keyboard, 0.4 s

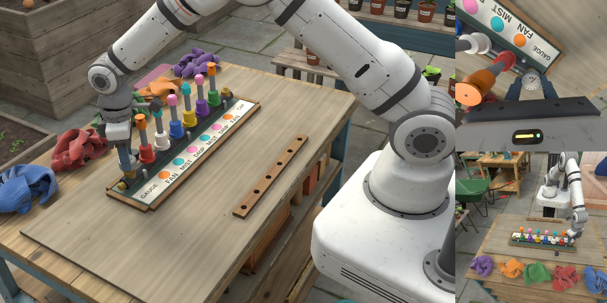R -259 652 837, -1 100 0, 13 0 -99, 41. Base. Camera 752, -2 61 80, 100 4 0

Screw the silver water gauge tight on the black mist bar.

> a1 w1 z15
